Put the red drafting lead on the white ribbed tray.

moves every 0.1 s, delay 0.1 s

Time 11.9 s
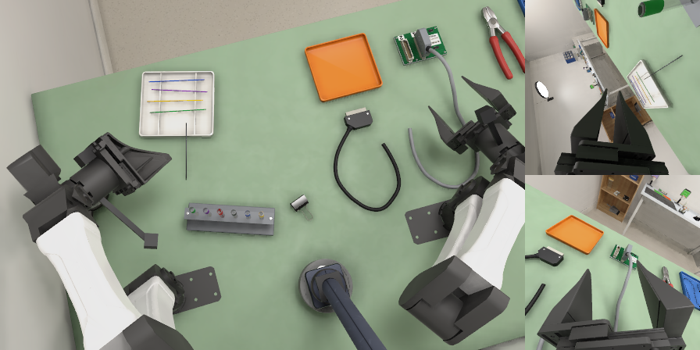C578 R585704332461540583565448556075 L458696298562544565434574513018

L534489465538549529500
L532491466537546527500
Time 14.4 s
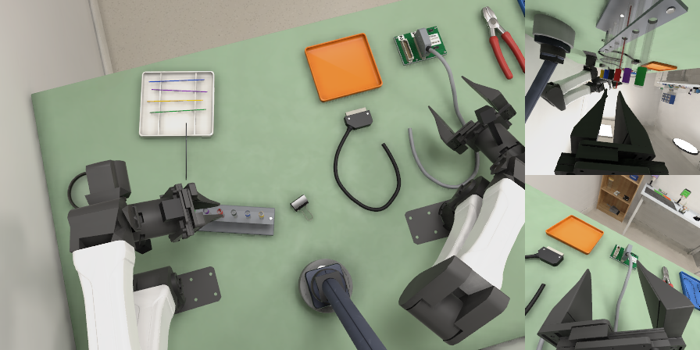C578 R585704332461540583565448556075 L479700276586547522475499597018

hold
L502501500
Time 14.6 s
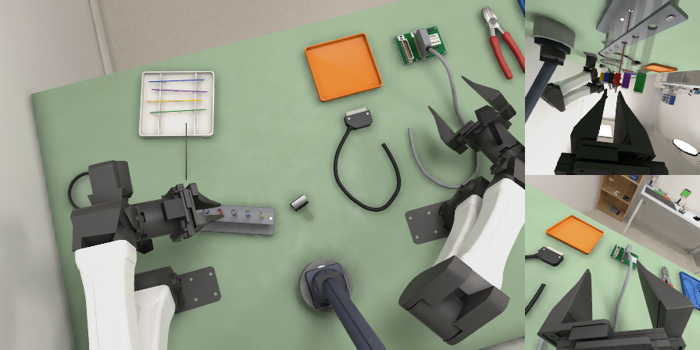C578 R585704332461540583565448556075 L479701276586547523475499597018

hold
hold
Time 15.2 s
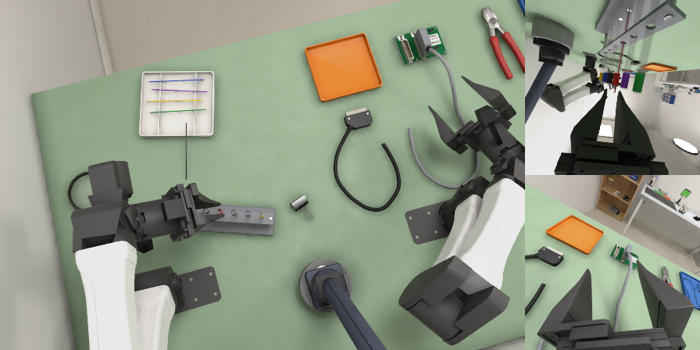C578 R585704332461540583565448556075 L479701276585547523475498597018

hold
hold
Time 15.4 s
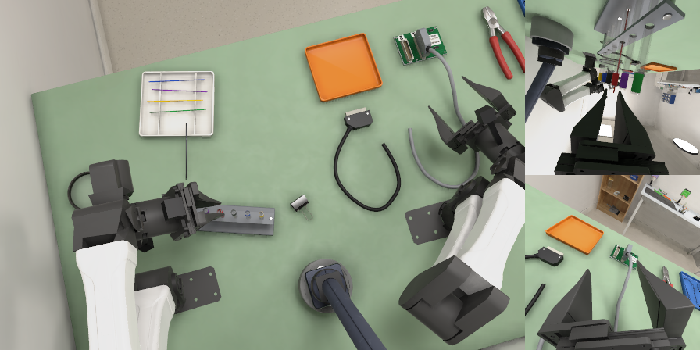C578 R585704332461540583565448556075 L479701277585547523475498597018

hold
L501503499499501499482
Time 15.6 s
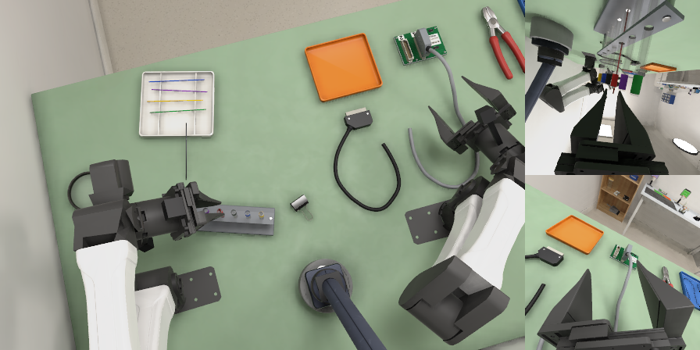C578 R585704332461540583565448556075 L479701277585546523475498597018

hold
hold
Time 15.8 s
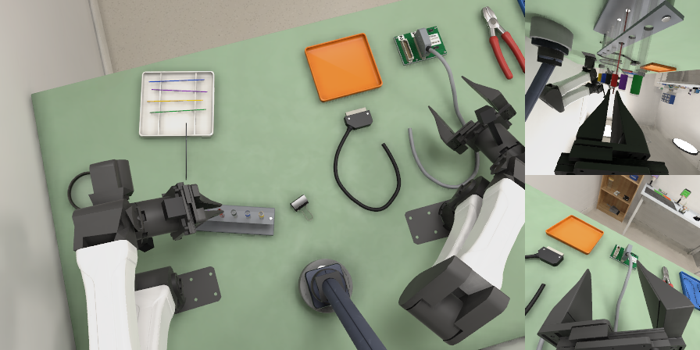C578 R585704332461540583565448556075 L479701277586546523475499597001

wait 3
L501498499499500500500
L501493498
L501488497497499499500
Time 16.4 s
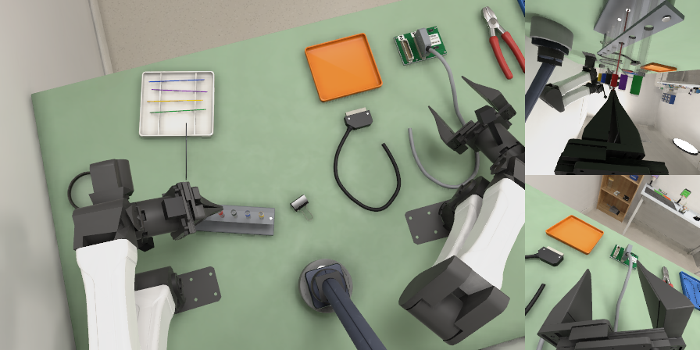C578 R585704332461540583565448556075 L479701277586546523475499597001

L501481495495499499500
L501472495495498500500
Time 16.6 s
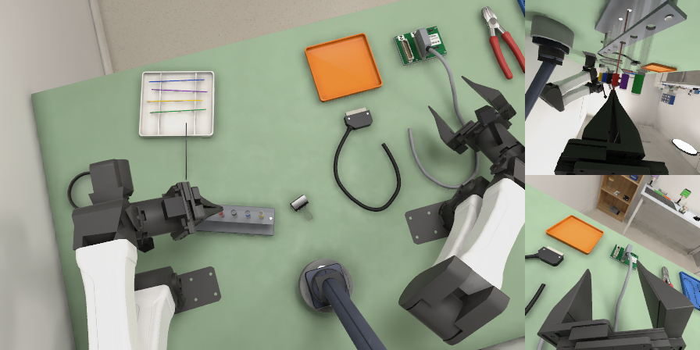C578 R585704332461540583565448556075 L479699277586546523475499597001

L500465493494498501500
L500459493494496501500
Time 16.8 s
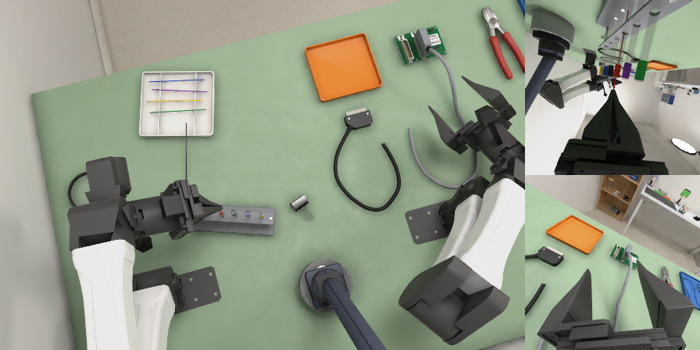C578 R585704332461540583565448556075 L479695277586546523474500597001

L499455493494495501500
L499454494495494501500
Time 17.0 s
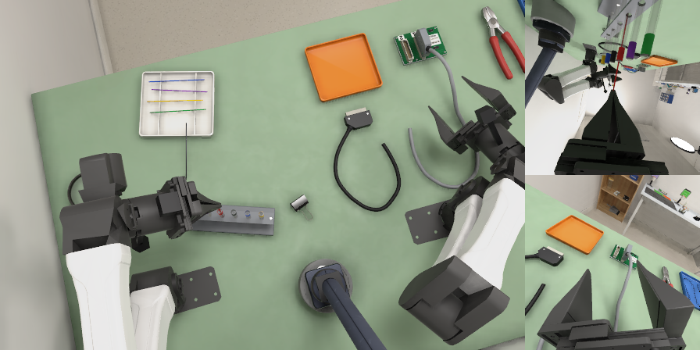C578 R585704332461540583565448556075 L479688277585547525472500596001

L499455495495493501500
L499460496496493501500
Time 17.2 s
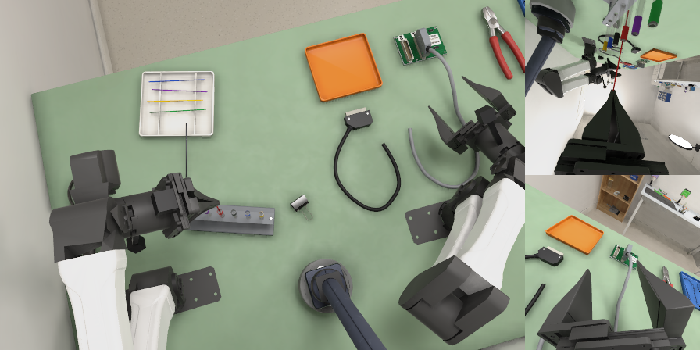C578 R585704332461540583565448556075 L479680277584547527470499595001

L499466497497494501500
L499475497498495501500
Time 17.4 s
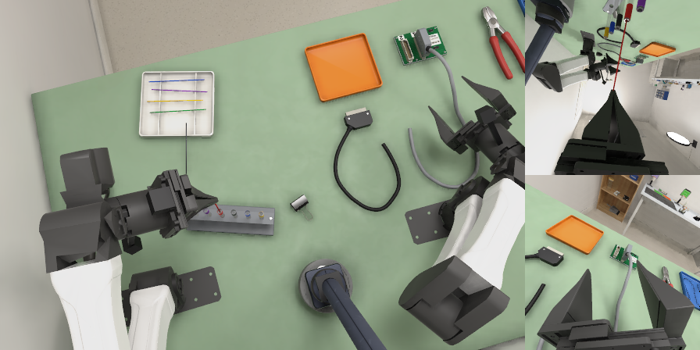C578 R585704332461540583565448556075 L479674277583547530467498595001

L499483498
L499491498498498501500
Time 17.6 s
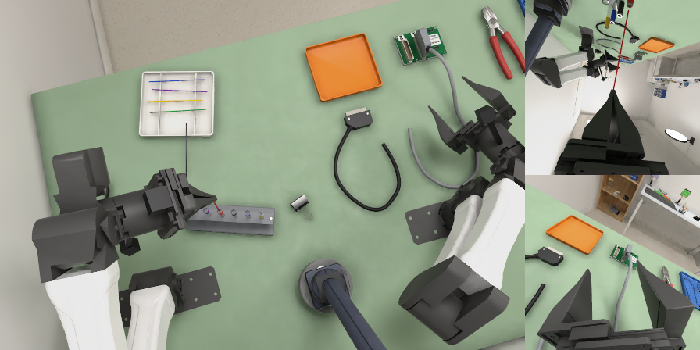C578 R585704332461540583565448556075 L479671277583546531466498594001

hold
hold
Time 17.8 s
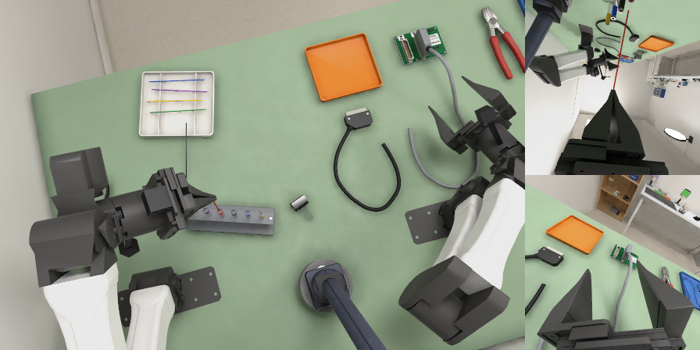C578 R585704332461540583565448556075 L479670277583546531465499594001

L499499498
L499498499
L497494505501499504500
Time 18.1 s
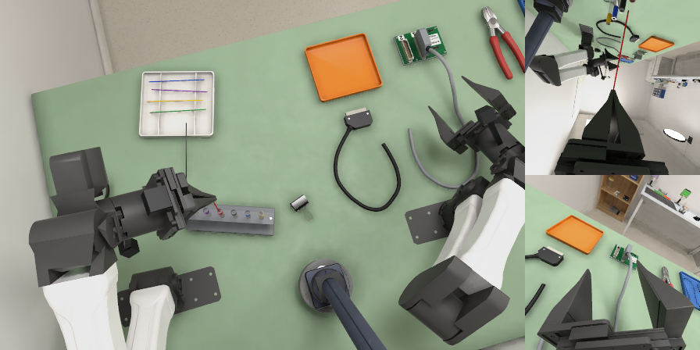C578 R585704332461540583565448556075 L479670277583546531465499594001

L494490513503499507500
L490486523505498513500
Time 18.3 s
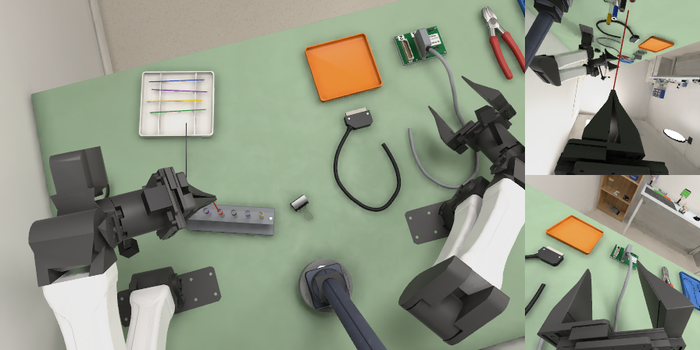C578 R585704332461540583565448556075 L479670277582548531466498594001

L486486534507498520500
L481493545507497528500
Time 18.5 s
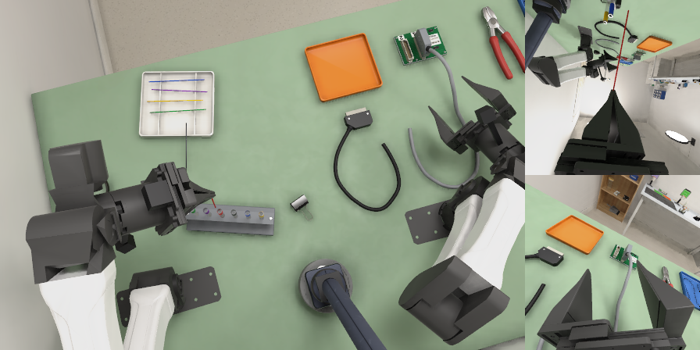C578 R585704332461540583565448556075 L478667280580552531467494594001

L476504554507496535500
L472520562505494542500
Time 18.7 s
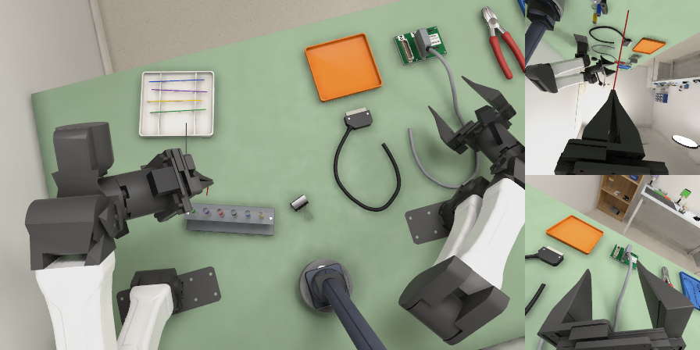C578 R585704332461540583565448556075 L477666286573560531470487595001

L469536567503493548500
L469553568502495553500
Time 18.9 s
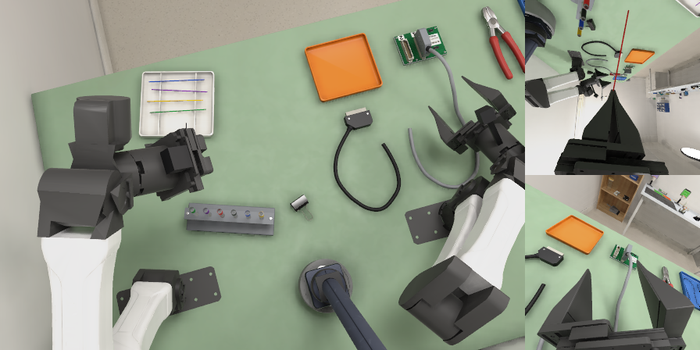C578 R585704332461540583565448556075 L476671294561573531474482595001

L468566567501497557500
L469572565501498557500
